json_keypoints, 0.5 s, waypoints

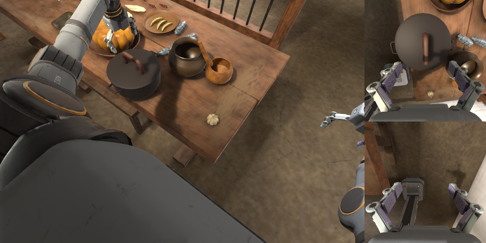R 641 -216 235, 0 0 -100, 0 -100 0, 106. L 488 633 283, 11 10 -99, 99 -1 11, 106. Camera 107 42 839, 37 29 -88, 61 -79 0
{"right": {"points": [641.7, -215.6, 354.7, 641.4, -152.9, 234.5, 641.4, -278.8, 234.8]}, "left": {"points": [475.4, 621.0, 402.1, 550.8, 632.4, 290.0, 425.5, 634.2, 276.8]}}

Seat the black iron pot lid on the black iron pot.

{"done": true}
